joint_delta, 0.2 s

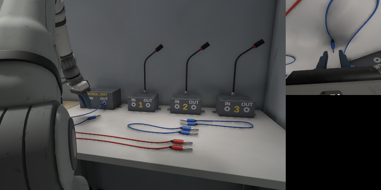R joints -19 35 95 -26 44 79, 652 137 74, 25 -23 -94, 67 74 -1, 32. Torso joints 393. Camera -120 -154 288, 98 4 -22, 3 -100 -3

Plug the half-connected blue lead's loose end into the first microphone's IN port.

R503512500495491509500
